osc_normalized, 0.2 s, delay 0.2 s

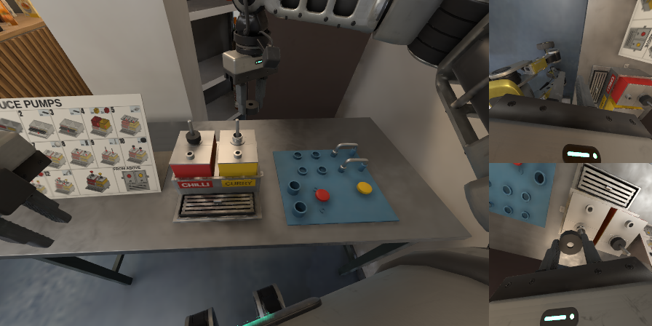R 492 -155 1027, -1 0 -100, -29 96 0, 40. L 280 200 1031, 0 0 -100, 92 -38 0, 22. Base. Head -17 49. Camera 115 -23 1267, 63 -19 -75, -29 -96 0

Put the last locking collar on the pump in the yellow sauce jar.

[0.048, 0.061, -0.046, 0.009, -0.004, 0.077, 0.45, 0.000, 0.000, 0.000, 0.000, 0.000, 0.000, 0.60, 0.000, 0.000, 0.000, 0.000, 0.000]
